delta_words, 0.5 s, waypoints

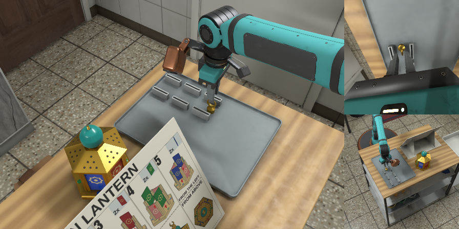R 103 696 663, 0 100 0, -50 -1 -87, 17. Base. Camera 1581, -2 77 64, 100 2 0

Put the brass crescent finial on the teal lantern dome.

R left 1 down 47 tipaway 0 B500500500
